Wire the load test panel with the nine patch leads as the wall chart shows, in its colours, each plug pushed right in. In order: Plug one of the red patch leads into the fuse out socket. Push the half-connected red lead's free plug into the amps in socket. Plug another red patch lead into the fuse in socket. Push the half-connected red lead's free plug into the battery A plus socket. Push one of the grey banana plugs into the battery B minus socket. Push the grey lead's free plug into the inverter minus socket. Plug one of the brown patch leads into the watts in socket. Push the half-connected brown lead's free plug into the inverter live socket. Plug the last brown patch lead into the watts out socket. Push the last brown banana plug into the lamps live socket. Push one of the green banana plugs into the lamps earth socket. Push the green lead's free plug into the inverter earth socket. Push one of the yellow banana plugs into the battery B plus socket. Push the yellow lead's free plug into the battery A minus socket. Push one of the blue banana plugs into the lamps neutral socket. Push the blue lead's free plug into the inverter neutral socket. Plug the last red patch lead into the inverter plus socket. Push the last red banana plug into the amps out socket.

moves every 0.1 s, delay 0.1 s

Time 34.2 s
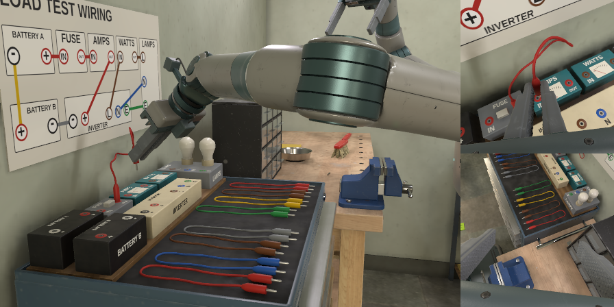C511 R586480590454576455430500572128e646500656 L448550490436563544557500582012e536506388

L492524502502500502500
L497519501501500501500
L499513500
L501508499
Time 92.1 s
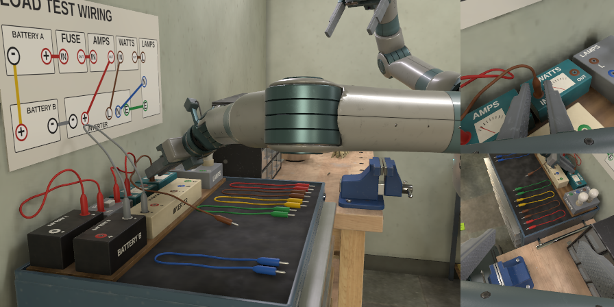C511 R586480590454576455430500572128e646500655 L453565521437551558568500573022e527517403

L521483476493494491500
L522487473489490487500
L523492471486487482500
L523497470484485478500
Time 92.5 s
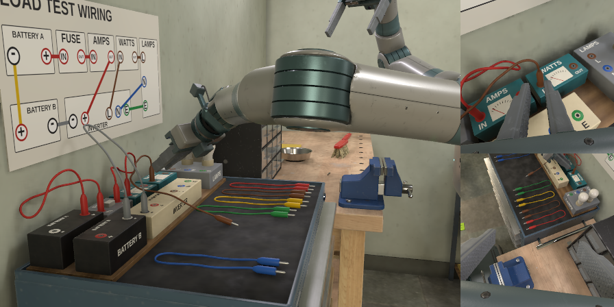C511 R586480590454576455430500572128e646500655 L459560514438560551563500578022e530507400

L524499469484484476500
L525500469484484474500
L526501469485484473500e500476526
L527502470486484472500e499482527
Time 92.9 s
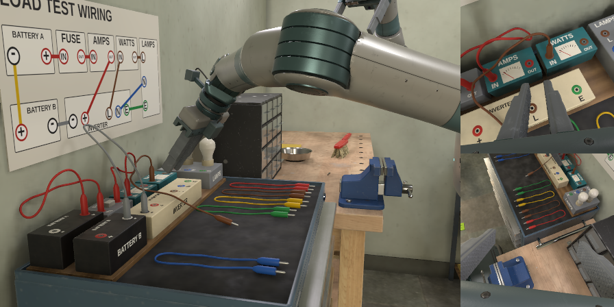C511 R586480590454576455430500572128e646500655 L467559504449582528548500588022e531495406

L528502470488483471500e498487526
L528502471489483471500e496496523
L529503472491483471500e494503521
L528505474492484470500e493508520
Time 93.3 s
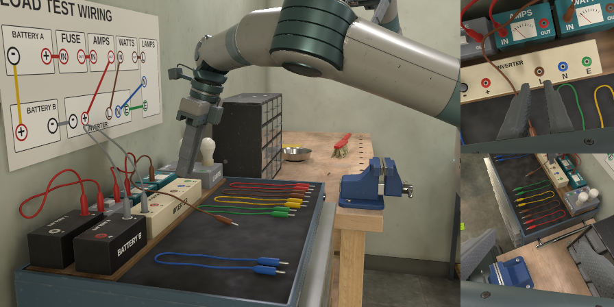C511 R586480590454576455430500572128e646500655 L476560494476597508530500595022e531490413

L528507476494484470500
L526510478496484470500
L525513480497484470500
L523517482498484471500
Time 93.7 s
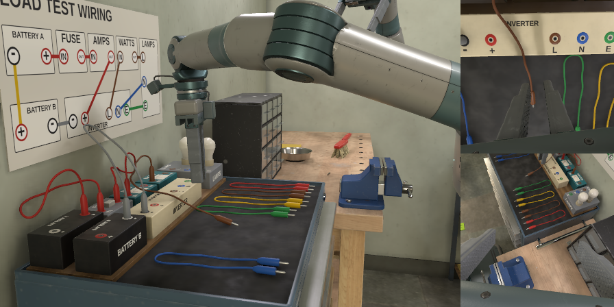C511 R586480590454576455430500572128e646500655 L485562486510600499511500599022e529493418

L521518484499485473500
L519517486500487477500
L516515487501489481500
L512511490501493487500
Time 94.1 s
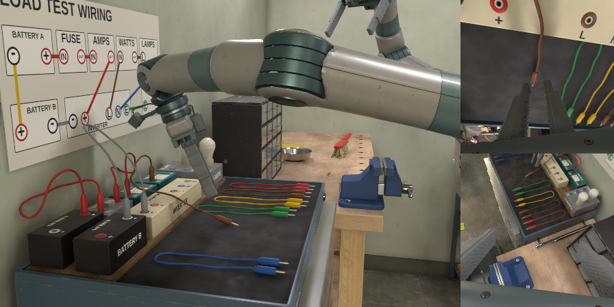C511 R586480590454576455430500572128e646500655 L492568481541591502493501600022e526502420

L509508492501495492500
L506504496
hold
hold
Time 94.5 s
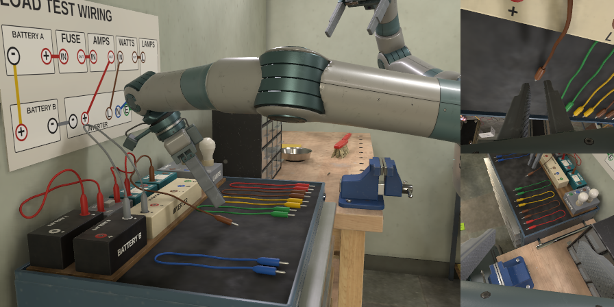C511 R586480590454576455430500572128e646500655 L495572478552585507486501599022e525507418

hold
L502501499500504502500
L503503500500509505500
L505505501500517511500
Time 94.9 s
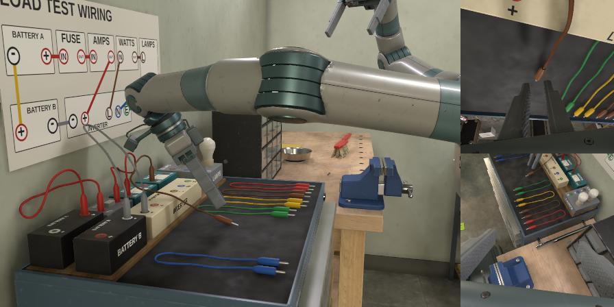C511 R586480590454576455430500572128e646500655 L495572478551586506488500599022e525508418

L506506503500523515500
L507508503501525516500
L506511503501522515500
L504515501502515510500
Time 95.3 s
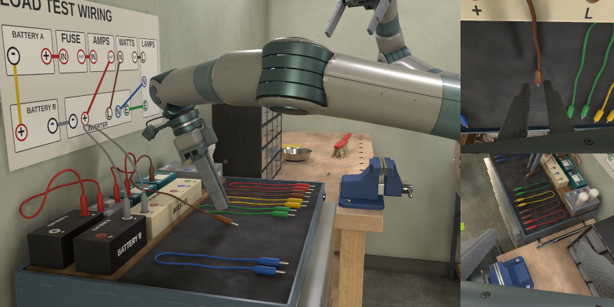C511 R586480590454576455430500572128e646500655 L497575479537593495513501599022e526504417

L502518500501508505500
L501516499501503502500
L501513500
hold
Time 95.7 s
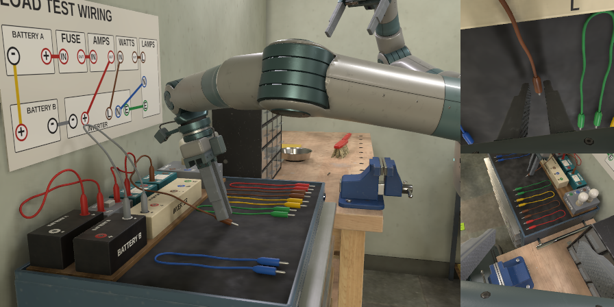C511 R586480590454576455430500572128e646500655 L498581480529595492524501597022e526505415

L501502499500500500479
hold
hold
hold
hold
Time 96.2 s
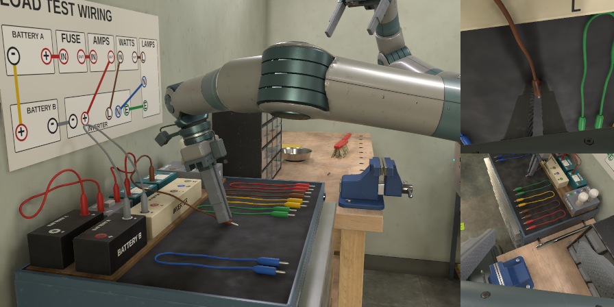C511 R586480590454576455430500572128e646500655 L498582480529595492524501597012e526506415

hold
L501495499
L501491499e502492502
L499484500501501503500e503488500
L497479501502503507500
L493473502504505513500
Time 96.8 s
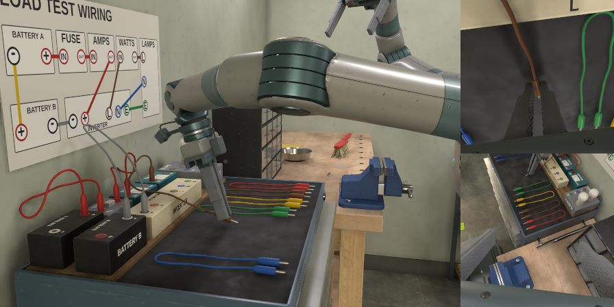C511 R586480590454576455430500572128e646500655 L498580480529595492524501597012e526504415

L490470503505507518500
L486470505508508523500
L484471507510510527500
L482472509512511529500
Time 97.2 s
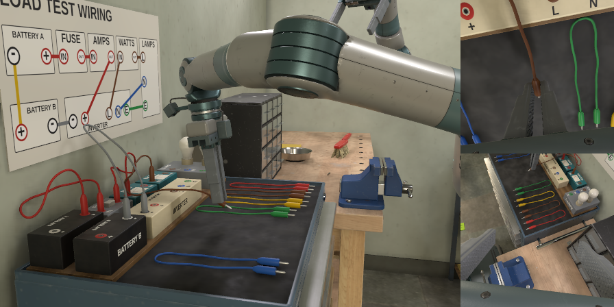C511 R586480590454576455430500572128e646500655 L494570481510599496531501595012e530496410

L481473510513512530500
L480476512515512530500
L478480514516512530500
L476485516517512530500e511512466
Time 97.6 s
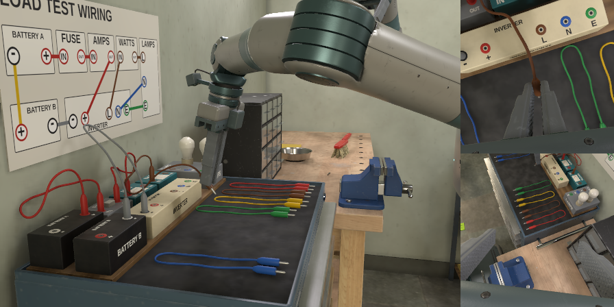C511 R586480590454576455430500572128e646500655 L488562485475596511543501590012e535493398

L474488518518511529500
L473492519518511527500
L474495519517510524500
L476499518515509520500
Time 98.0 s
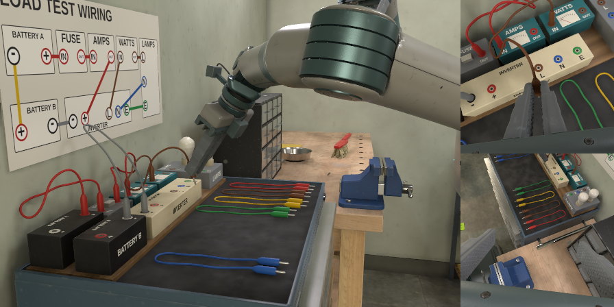C511 R586480590454576455430500572128e646500656 L479557491448579533555500584012e538498387

L479503517512507516500
L483507513508505510500
L487509509505503506500
L492507505
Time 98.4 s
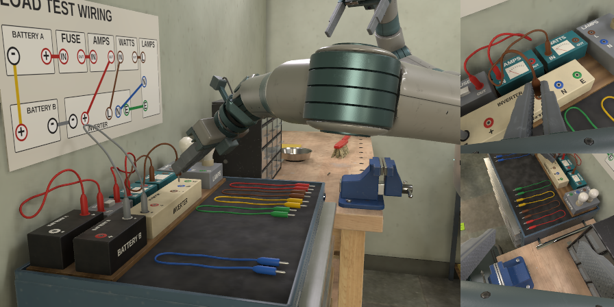C511 R586480590454576455430500572128e646500656 L471558497438561549562500578012e538508383

L496506503
hold
hold
hold
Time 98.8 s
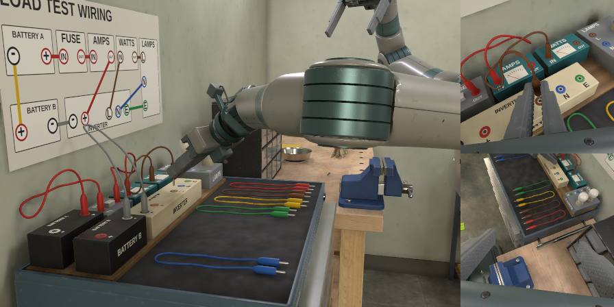C511 R586480590454576455430500572128e646500656 L468560499437558551563500578012e537511384

hold
L501501499e499498503
L501503499
L501506499
L501509499
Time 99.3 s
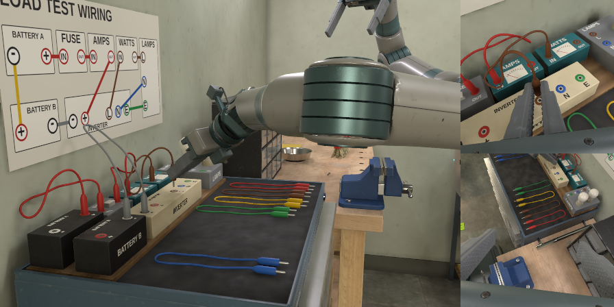C511 R586480590454576455430500572128e646500655 L468561499437558551563500578012e537511384

L501511499
L501513499
L501514499
L501515499
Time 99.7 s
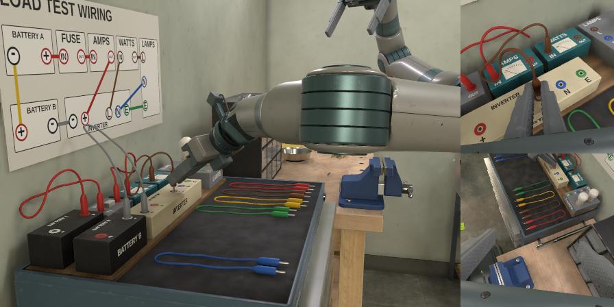C511 R586480590454576455430500572128e646500655 L468565499437558551563500578012e536513384

L501515499
L501514499
hold
hold
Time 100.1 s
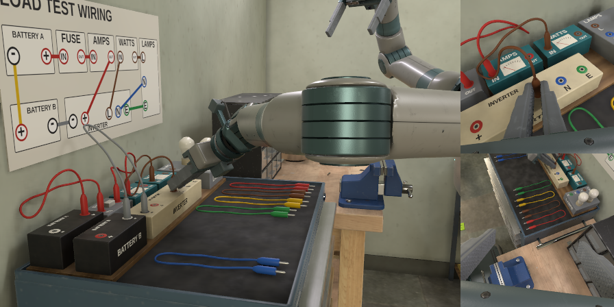C511 R587480590454576455430500572128e646500655 L468567499436557552563500578012e536517384

L501504499e498496505
L501499499e499491504
L501498499
hold
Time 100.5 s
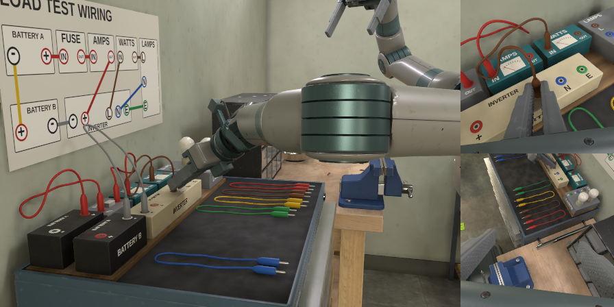C511 R586480590454576455430500572128e646500655 L468567499437558551563500578012e536516384

L501497499
hold
hold
L501497499500500501515
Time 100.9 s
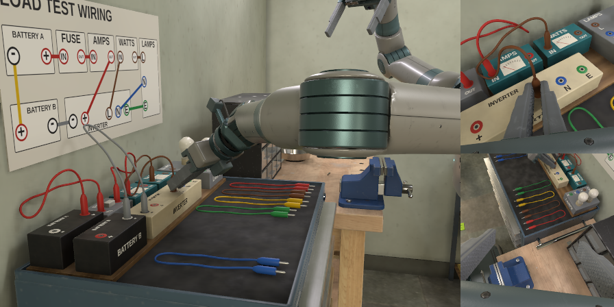C511 R586480590454576455430500572128e646500655 L468567499437559551563500578012e536515384

L501497499500500501510
hold
L501500499
hold
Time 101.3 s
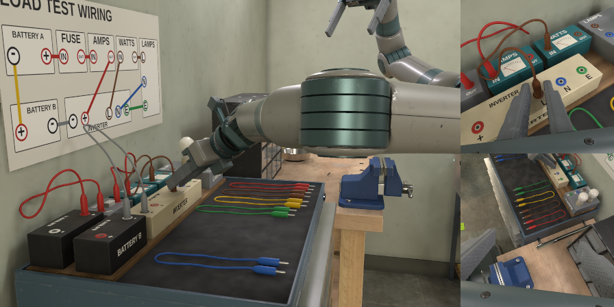C511 R586480590454576455430500572128e646500655 L468567499437558551563501578022e536514384

L503497498
L505493496
L510487494500499499500
L516484493498499498500
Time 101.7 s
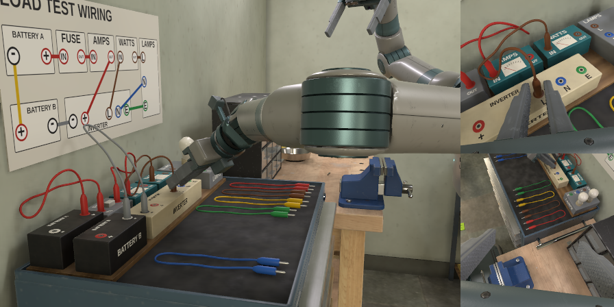C511 R586480590454576455430500572128e646500655 L469566498437558551563501578022e537514384

L524483494496498494500
L531484497493496491500
L538489504489494486500e494463525
L543494511486493481500e490457539
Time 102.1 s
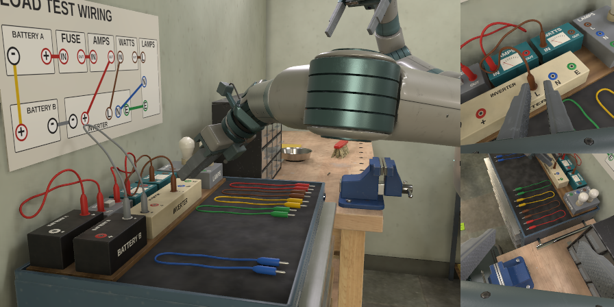C511 R586480590454576455430500572128e646500655 L477560497439565546560500580022e538509383

L547499517484492477500
L550502520483491474500
L553503522482491473500
L554503522483491472500
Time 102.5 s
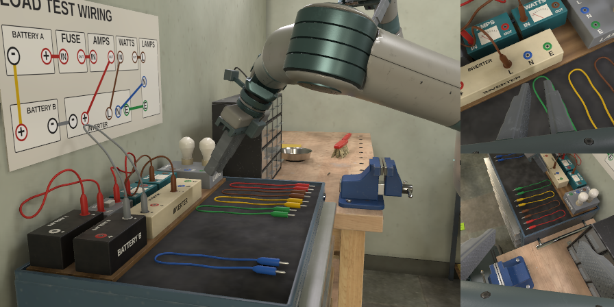C511 R586480590454576455430500572128e646500655 L492560503456585527553500585022e534495397

L554502522484491472500
L555502523485490472500
L555501523486490471500e493494563
L555501523487491471500
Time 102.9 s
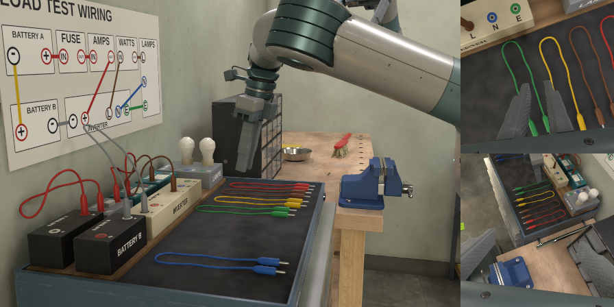C511 R586480590454577455430500572128e646500655 L510561511485599507543500590022e530488419

L553503523488491470500
L552506522489491470500
L549512521490491471500
L545516519491492473500
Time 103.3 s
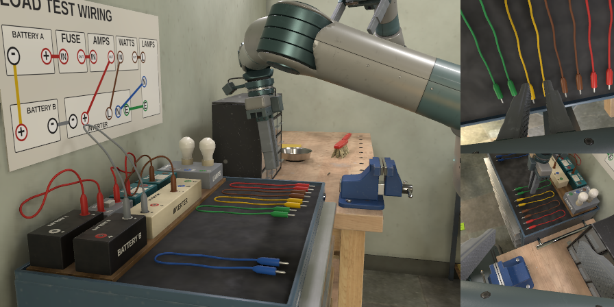C511 R586480590454576455430500572128e645500655 L528563519520598493532500595022e528490438

L538519516493493477500
L531519513495494482500
L522516509497496488500
L515512506499498493500
